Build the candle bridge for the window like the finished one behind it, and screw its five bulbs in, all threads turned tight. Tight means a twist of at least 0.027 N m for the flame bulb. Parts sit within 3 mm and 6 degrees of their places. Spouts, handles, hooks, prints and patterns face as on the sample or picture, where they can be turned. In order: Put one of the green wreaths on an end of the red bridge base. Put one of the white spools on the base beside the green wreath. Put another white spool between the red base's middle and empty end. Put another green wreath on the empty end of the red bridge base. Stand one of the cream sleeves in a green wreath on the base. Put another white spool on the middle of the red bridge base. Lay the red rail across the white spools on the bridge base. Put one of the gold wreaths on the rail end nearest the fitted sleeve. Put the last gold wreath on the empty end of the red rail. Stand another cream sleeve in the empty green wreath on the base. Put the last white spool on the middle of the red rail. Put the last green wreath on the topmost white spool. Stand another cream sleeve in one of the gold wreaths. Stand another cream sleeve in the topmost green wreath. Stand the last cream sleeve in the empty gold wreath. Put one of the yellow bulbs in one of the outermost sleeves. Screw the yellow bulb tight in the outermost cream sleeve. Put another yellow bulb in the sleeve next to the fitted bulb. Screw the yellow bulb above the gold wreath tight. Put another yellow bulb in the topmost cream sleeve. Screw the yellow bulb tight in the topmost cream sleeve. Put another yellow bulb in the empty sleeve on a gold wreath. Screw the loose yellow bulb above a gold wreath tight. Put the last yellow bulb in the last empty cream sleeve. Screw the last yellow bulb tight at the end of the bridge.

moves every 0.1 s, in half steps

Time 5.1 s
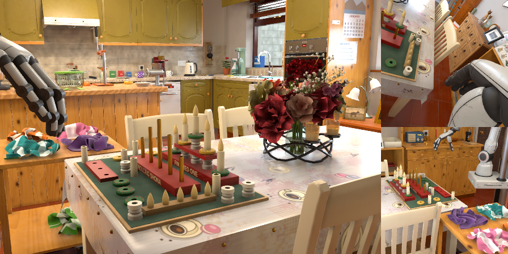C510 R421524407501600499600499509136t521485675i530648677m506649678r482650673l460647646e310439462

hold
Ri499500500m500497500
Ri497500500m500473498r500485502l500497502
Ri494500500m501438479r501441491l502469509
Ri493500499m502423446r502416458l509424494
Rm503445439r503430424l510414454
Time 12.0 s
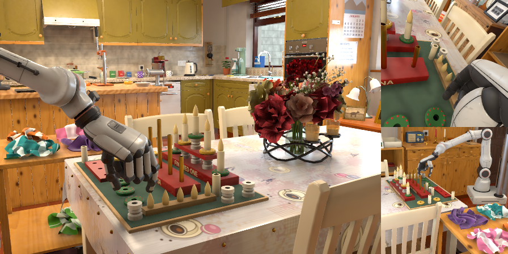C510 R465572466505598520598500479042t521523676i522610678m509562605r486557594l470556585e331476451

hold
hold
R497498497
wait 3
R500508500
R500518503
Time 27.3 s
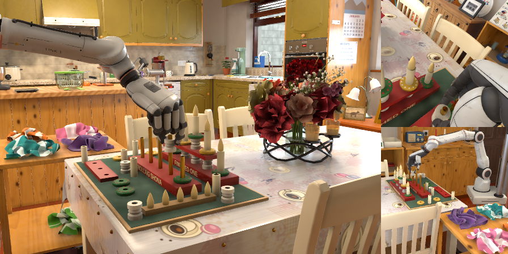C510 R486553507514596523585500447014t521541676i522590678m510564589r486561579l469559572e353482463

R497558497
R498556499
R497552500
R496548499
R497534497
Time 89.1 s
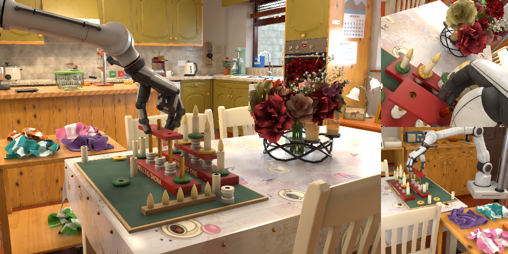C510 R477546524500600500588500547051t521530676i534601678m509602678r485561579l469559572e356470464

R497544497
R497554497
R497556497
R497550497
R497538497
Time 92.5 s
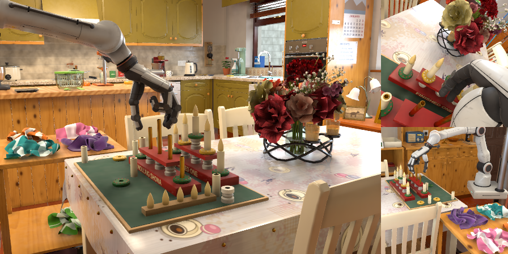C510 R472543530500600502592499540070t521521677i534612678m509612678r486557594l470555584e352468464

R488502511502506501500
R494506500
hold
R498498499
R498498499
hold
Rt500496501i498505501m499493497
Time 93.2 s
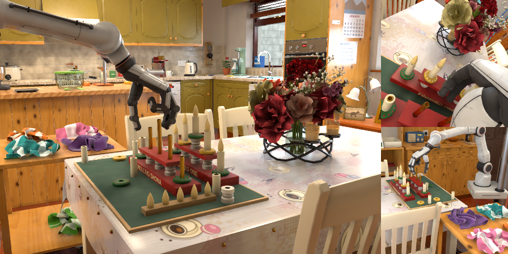C510 R470544532500600503593499537070t521521677i534612678m509612678r486557594l470555584e351468464

Rt500485502i495516502m498470482
Rt500475501i491528500m498454455
Rt501474499i491527498m500460444
Rt501478497i493516497m501481454
Ri497508497m501496473
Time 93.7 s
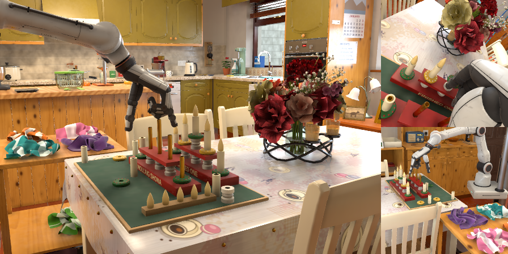C510 R470544532500600503593499537092t522490677i523645678m508562619r486557594l470555584e351468464

Ri498503499m501499488
Rm501500494
R498496499501502498500t499502501i499498501
R495494503503506500500t500508501i500491501
R487492510503510500500t500511501i500489501
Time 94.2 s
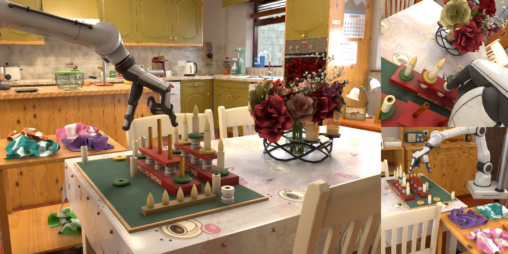C510 R470544532500600504593498536096t521485675i521644678m509562606r486557594l470555584e351468464

R471494528504518501500t500513501i500488500
R451498548507526501500i500489500
R437508565507530501500i500489500
R431514572507530501500t500503498i500489500
R427522580507530501500t500509500i500489500
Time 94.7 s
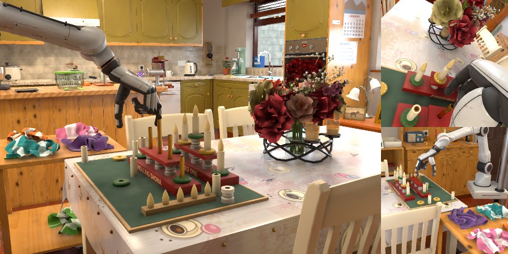C510 R457545547501599511599498512070t521501677i521622678m509562605r486557594l470555584e345467467

R430526577507530501500t500511500i500489500
R428536575509530502500t500511500i500496500
R433544569509530502500t500510500i500495500
R440556562509528502500t500510500
R449566554507526501500t500499500i500498500
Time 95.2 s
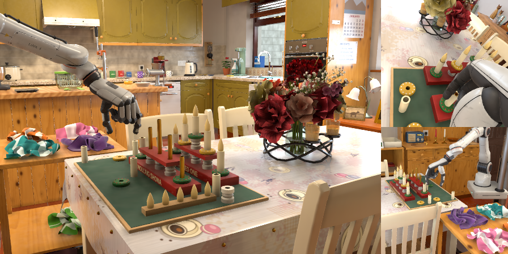C510 R439556568505598518599498483048t522517677i522611678m509562605r486557594l470555584e344469476

R466570534506520502500t500505499i500492499m500500498r500501498l501501499
R481566516504512501500t500503500i500499500m499500500r500501500l500501500
R495548503t500505500m500500501r500500501
R498530499502502501500t500503500m500500501l500500501
R500512497
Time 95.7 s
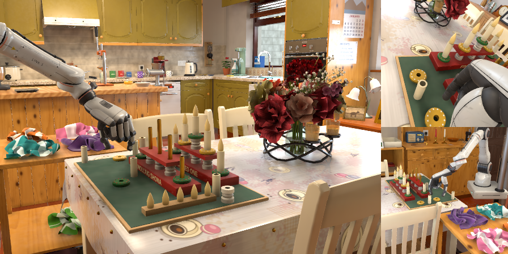C510 R435571573506598520596499473043t522521677i522609678m509562605r486557594l469556584e346472484

hold
hold
R500508497
R500518497
R500526497
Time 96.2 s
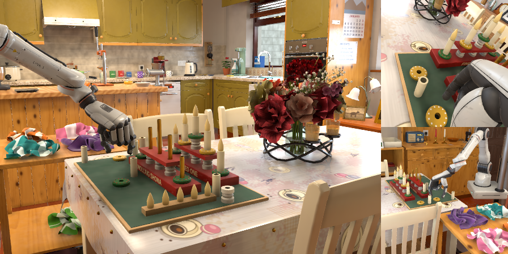C510 R435574573506598520596500472041t522523676i522610678m509562605r486557594l469556585e347473485

R498526499500498500500
R498522499
R498516499
hold
hold
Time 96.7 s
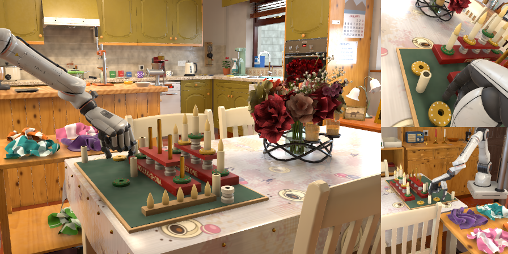C510 R435580573506598520596500473041t522523676i522610678m509562605r486557594l469556585e348474486

hold
Rt500503500i500497500
Rt500509500i500491500
Rt500512500i500487500
Rt500512500i500488500
Rt500502500i500496499r500500499
Rt500505499i501492498m500500497r500501496l501500497
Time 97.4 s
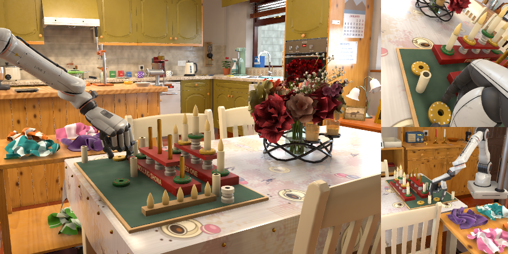C510 R435580573506598520596500473028t522532677i521601679m509561605r486557594l469556585e348474486

Rt500509498i501488497m500499495r500500496l501501496
Rt500510498i501490498m500500495r500500496
Rt500512498i501489498m500500495r500500496l501501496
R500496497m500500495r500500496
R500492497m500500496r500501496l501501497
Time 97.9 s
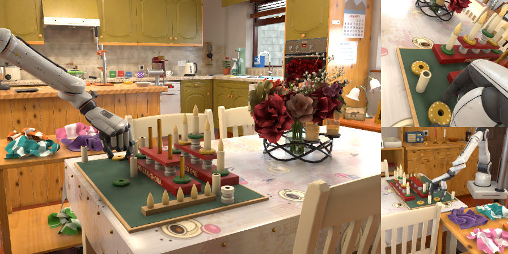C510 R435580573506598520596500473027t522532677i521600678m509561598r486557587l470557579e348474486

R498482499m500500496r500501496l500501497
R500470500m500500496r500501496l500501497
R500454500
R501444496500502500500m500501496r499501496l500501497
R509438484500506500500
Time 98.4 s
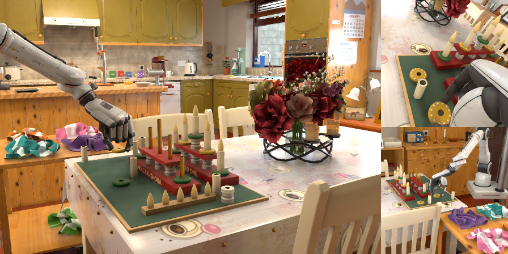C510 R435572573506598520596500473027t522533677i521600678m509561592r486558583l470558575e346472483

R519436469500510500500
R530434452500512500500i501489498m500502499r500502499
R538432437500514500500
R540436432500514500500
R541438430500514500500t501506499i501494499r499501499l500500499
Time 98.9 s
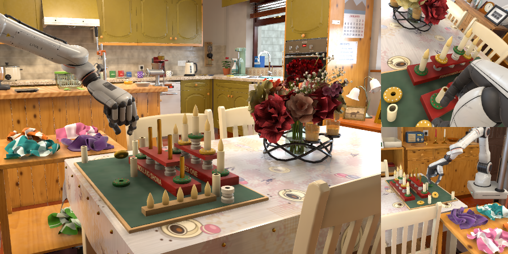C510 R443553559508598520592500462013t522543675i522589676m509564589r486560580l469559573e344469475

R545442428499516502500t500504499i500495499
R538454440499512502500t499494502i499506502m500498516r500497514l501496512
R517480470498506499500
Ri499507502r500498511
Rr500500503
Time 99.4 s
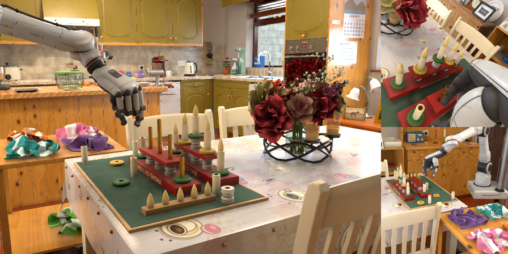C510 R450544548509598519589500454018t521539677i522594678m509562604r486557593l470555584e344467471

hold
hold
R494498500500498500500t501494500i500506500
R489500504500494500500t501489500i500511500
R478516510500490500500t500486500i500514500
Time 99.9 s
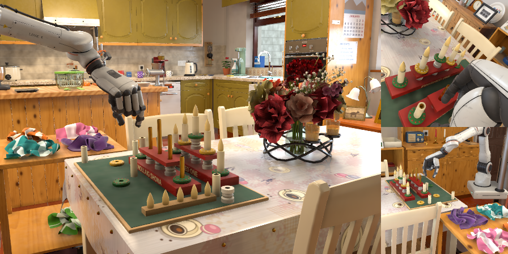C510 R449545549509598519590500457031t522530677i522603678m509562605r486557594l470555585e343467471

R466538516500488500500
R456562521500486500500
R454578524501484498500
R458582522503486500500
R464580517502488501500
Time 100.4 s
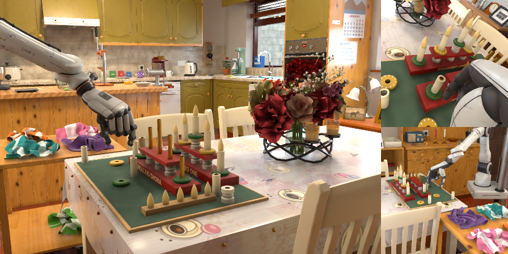C510 R439562555507598519595500468042t521523677i522610678m509562605r486557594l470555585e341467471

R477560509500492500500
R487540502500494500500
R496518499
hold
hold
hold
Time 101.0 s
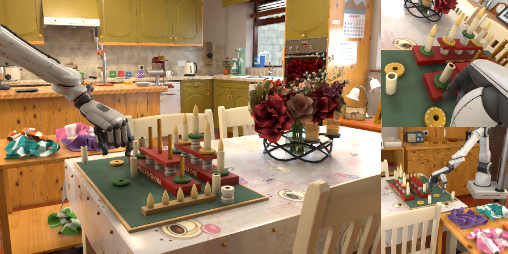C510 R436572556506598520596500472042t521523677i522610678m509562605r486557594l470555585e342468473

R498498499
R498494499
R498482499500502500500
R498464499500506500500
R498444499500514500500
R498436499500520500500
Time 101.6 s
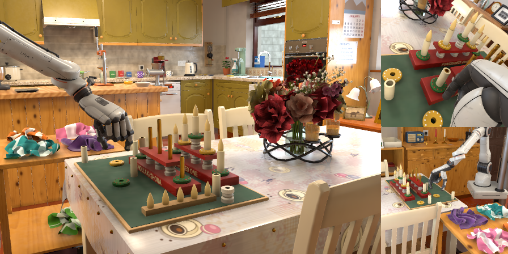C510 R436565556507598520594500467042t521523677i522610678m509562605r486557594l470555585e341467472

R497448500500526500500
R499470502500532500500
R500502500500534500500
R498530499499530502500
R498554499497526500500
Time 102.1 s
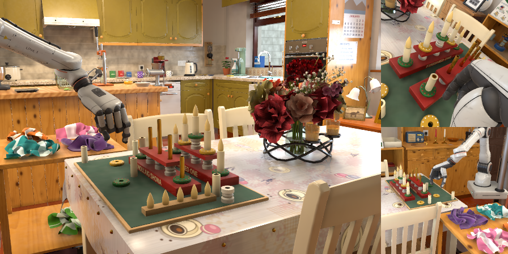C510 R435561557512598517582500442042t521523677i522610678m509562605r486557594l470555585e343469478

R498562499498520499500
R498550499500512500500
R498530499
R500514497500502500500
hold
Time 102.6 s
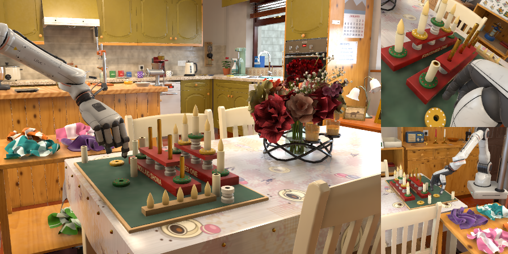C510 R436572557514598515575500434042t521523677i522610678m509562605r486557594l470555585e347473484

R498498499
hold
R498500499
R498508499
R497518500
R497526500
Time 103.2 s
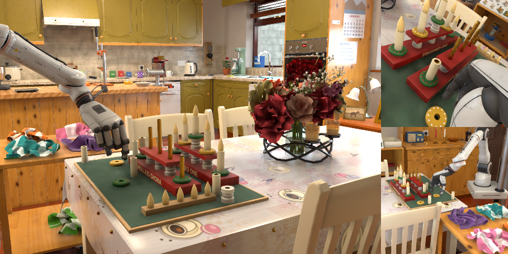C510 R436574557514598515575500434042t521523677i522610678m509562605r486557594l470555585e347473485

R498528499
R498522496
R498514496
hold
hold
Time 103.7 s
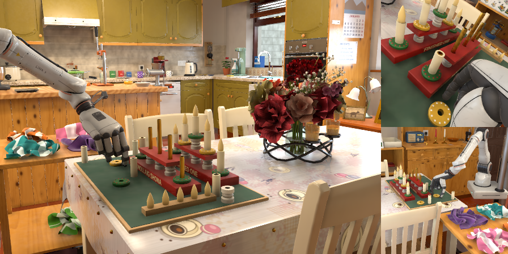C510 R435580557514598515575500434042t521523677i522610678m509562605r486557594l470555585e348474487

hold
Rt500506500i500496500
Rt500511500i500490500
Rt500514500i500488500
Rt500502500i500499500
Rt500504499i500496499m500500499r500500499l500501499
Rt501508498i501492498m500499495r500500496l501501496
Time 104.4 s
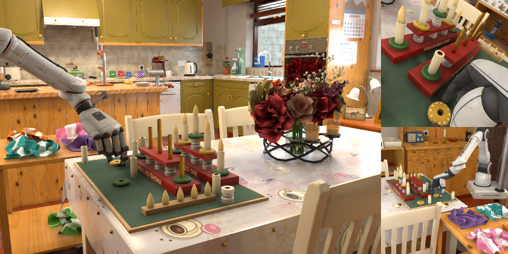C510 R435580557514598515575500434030t521531677i522603678m509562605r486557594l470555585e348474487

Rt501511498i501489498
R500496500m500500495r500500496l501501496
R500490500t501511498i501490498m500500495r500500496l501501496
R500480497500498500500r500501496
R504464493t500511498m500500496r500501496l500501497
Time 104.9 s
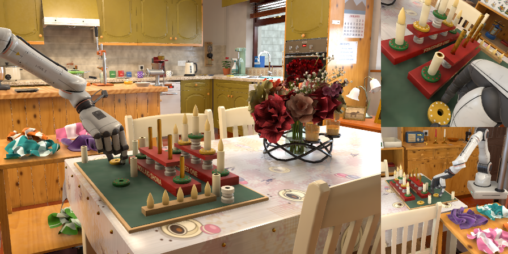C510 R435578557514598515575500434027t522533676i522600678m509561597r486557587l470557578e348474486

R516446482m500500496r500501496l500501497
R528430474500496500500
R538422461t501511498m500501496r500501496l500501497
R545422454502496501500
R550424451501496498500
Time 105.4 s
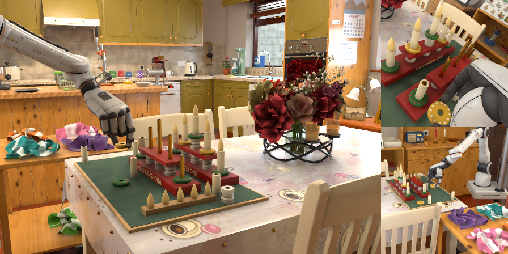C510 R442562550513598516577500436028t521533676i522600678m509562591r486559582l469559574e346470477

R553424448501496498500m500502498r499502498l500501499
R554428446500496500500
R553432448498496499500
R546444452
R537458460500498497500
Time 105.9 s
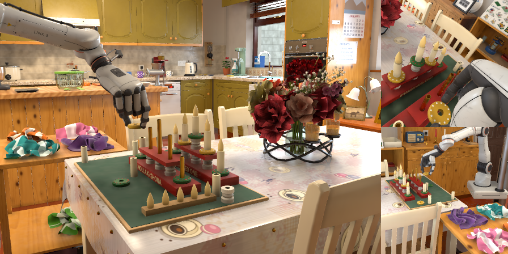C510 R457542535512598517580500439029t521533676i522600678m509564589r486560580l469560573e346468470

R525476474501496498500
R513490485
R505496491
hold
R498498499498500499500
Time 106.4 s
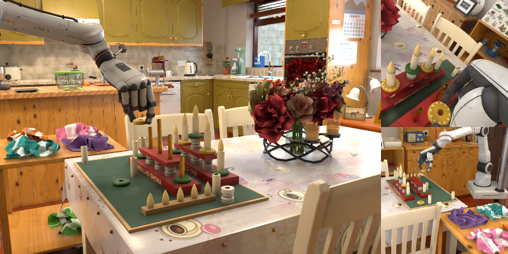C510 R461539531512598517581501441029t521533676i522600678m509564589r486560580l469560573e346467469

hold
hold
R506498508
R514498517
R521502528500500503500
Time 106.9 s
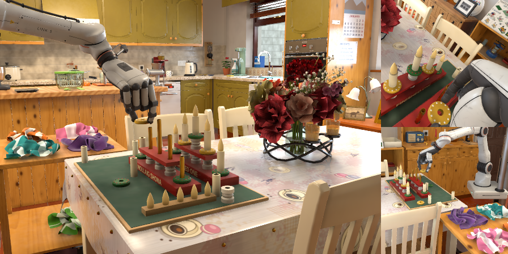C510 R462539532512598517581500441029t521533676i522600678m509564589r486560580l469560573e348468470

R524506531
R520510525
R513510516
R505510507
R500510500
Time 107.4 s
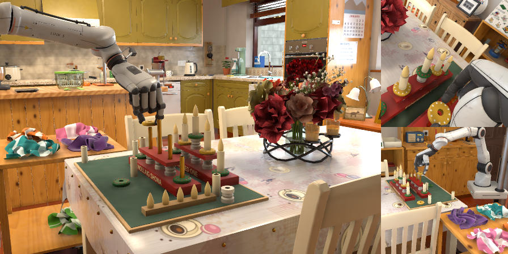C510 R468541539511598516581501441029t521533676i522600678m509564589r486560580l469560573e354472476

R498510496
R498510496
R498516499
R498524499
R497540497
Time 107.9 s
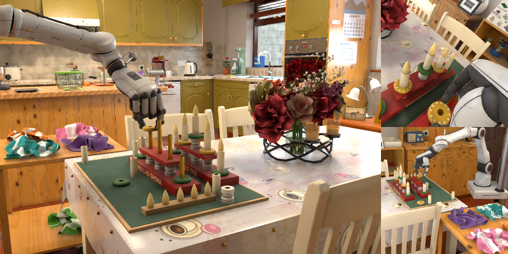C510 R468547539511598517581501441029t521533676i522600678m509564589r486560580l469560573e354472476

R497552497502500501500
R497556497
R498550496
R497536497
R498518499
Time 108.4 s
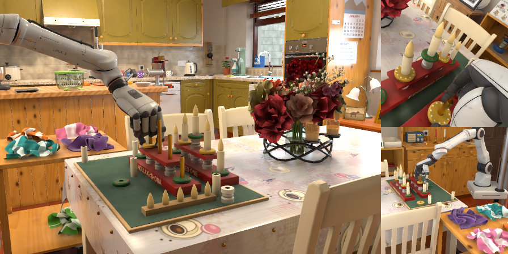C510 R468560539510598517581502441029t521533676i522600678m509564589r486560580l469560573e356473478

R498504499
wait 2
Rt500506499i500495499
Rt500499500i500499500
Ri500501500
Rt500498500i500502500
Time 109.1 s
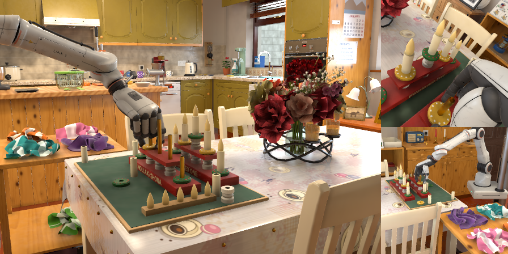C510 R468561539510598517581502441031t521530676i521602678m509564589r486560580l469560573e356473478

Ri500503500
Rt500498500i500503500
Rt500493500i500508500m500498506r500500504l501497503
Ri500509500m500497510r500498505l500498504
Ri500509500m500497511r500496506l501497508
Ri500506500m499500509r500498508l500499505
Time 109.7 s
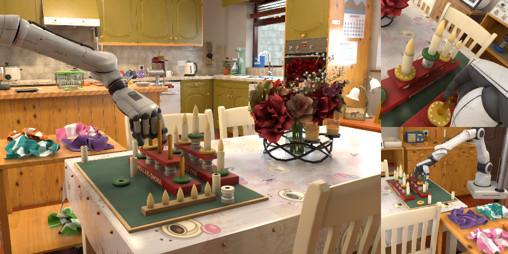C510 R468561539510598517581502441042t521523676i521612678m509561600r486557586l469556579e356473478

Rm499501506r500500506
Ri500502501m500501504r500500506l501500502
R498490499i500500501r500500503l501500502
R498478499m500500501r500500503l501500502
R499466502i500496500l500500502
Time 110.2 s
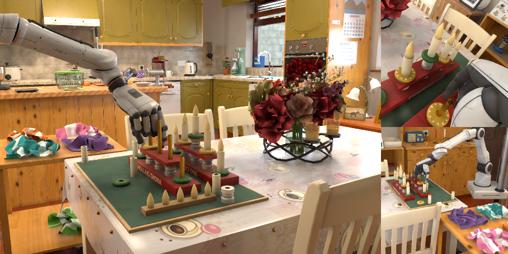C510 R468558539510598517581502441044t521523676i521614678m509562605r486557593l469556582e356473478

R498458506r500500501
R497460529500498500500l501499502
R492472559498496499500
R490488586498496499500i500499500
R488500600501496498500
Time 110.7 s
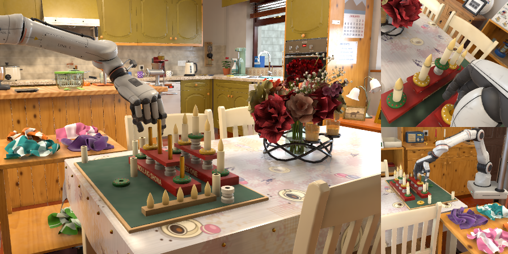C510 R467551552511598517582501443042t521523676i521611678m509562605r486557594l470555585e357476483

R488512603501494498500
R488520603
R489532599501496498500
R489544593501494498500
R489554580
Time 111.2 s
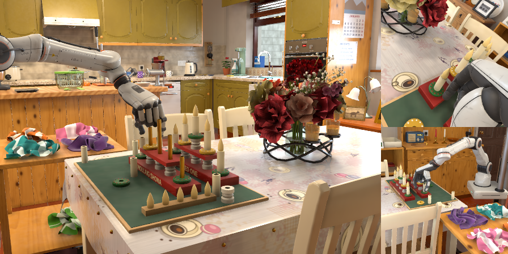C510 R464560582510598516585500447042t521523676i521610678m509562605r486557594l470555585e364490501

R492562564504496498500
R496558541
R497540516
R497522503
hold
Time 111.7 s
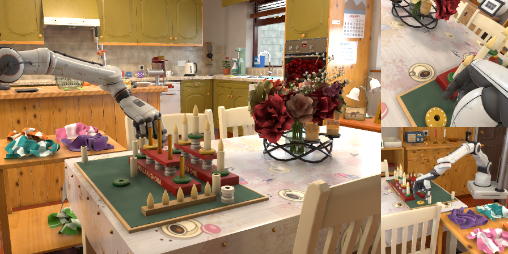C510 R463572590511598518585500447042t521523676i521610678m509562605r486557594l470555585e366498508

R500498497500498500500
hold
hold
R498506496
R498516496
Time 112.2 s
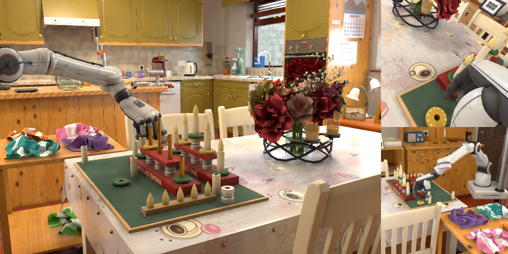C510 R463573590511598518586500448042t521523676i521610678m509562605r486557594l470555585e366498508

R497526497
R497528497
R497522497
R498514499
hold
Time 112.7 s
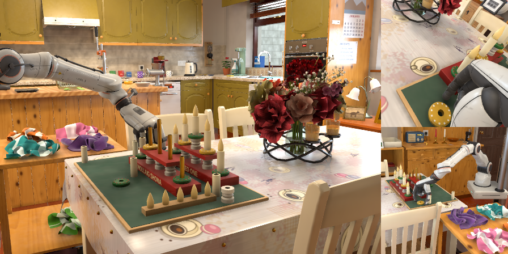C510 R463580590511598518586500448042t521523676i521610678m509562605r486557594l470555585e366499509

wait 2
Rt500506500i500494500
Rt500511500i500488500
Rt500512500i500487500
Rt500501500i500497499
Rt500504500i500494499m500500499r500500499l500500499
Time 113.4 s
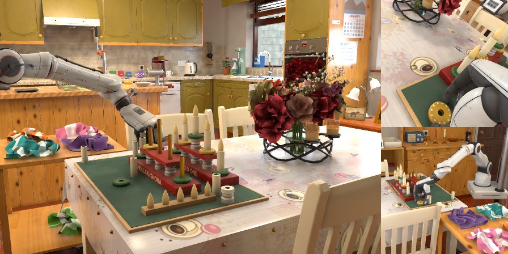C510 R463579590511598518586500448027t521533677i522601678m509562605r486557594l470555585e366499509

Rt501508499i501490498m500500495r500500496l501500496
Rt501511498i501488498
R500500497t501511498m500500495r500500496l501501496
R500498497t501512498i501489498m500500496r500500496l501501496
R500494497m500500496r500500496
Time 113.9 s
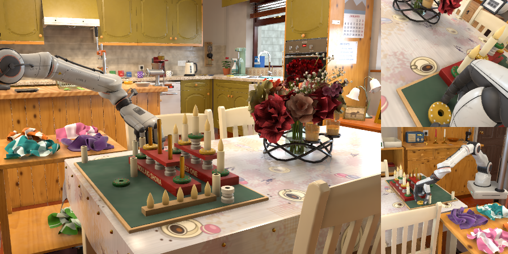C510 R463580590510598518586500448025t522533677i522598678m509562598r486557589l470556579e366499509

R500486497m500500496r500501496l500501497
R498474499m500500496r500501496l500501497
R500452494m500500496r500501496l500501497
R500426487m500500496r500501496l500501497
R504410474
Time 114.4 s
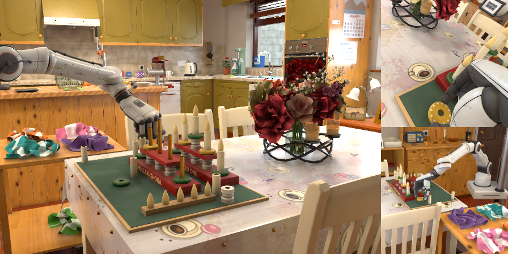C510 R463570589511598518586500448025t522534677i522598678m509562592r486558582l470558574e365496507

R507404458m500501497r499502498l500501498
R511408444
R513414432
R516426422t500511498m500501500r500502498l500501500
R517434415
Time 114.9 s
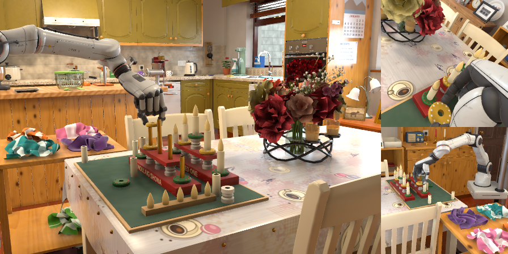C510 R467547573511598518586500448026t522534677i522598678m509563589r486560580l469559572e362485495

R517442409
R518448405
R519456401
R520462399
R520468399
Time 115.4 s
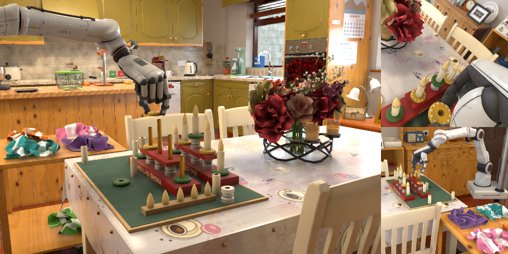C510 R472534547511598518586500449026t521534677i522598678m509564589r486561579l469560572e357474479

R520474396
R520482396
R521486395
R521494395
R520504393
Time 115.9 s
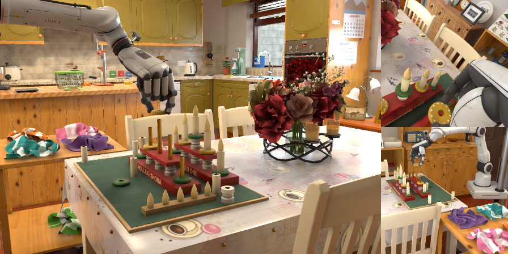C510 R478530519510598518586500449026t521534677i522598678m509564589r486561579l469560572e352469467

R518518402
R514530415
R510536442500502500500
R505534470
R501522490
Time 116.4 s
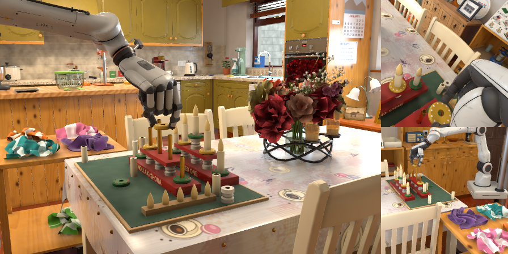C510 R481537500510598519586501448026t521534677i522598678m509564589r486561579l469560572e349467461

hold
hold
hold
R503498508
R511500518
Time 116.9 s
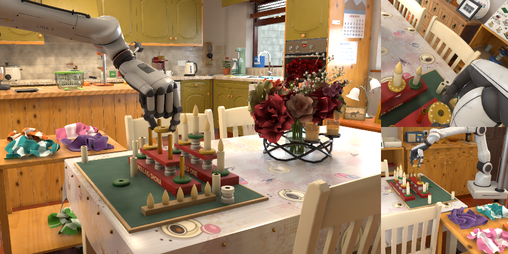C510 R482539500511598518585500448026t521534677i522598678m509564589r486561579l469560572e350467461

R516502524500500503500
R518502526502500504500
R513506519
R508510512
R502510504
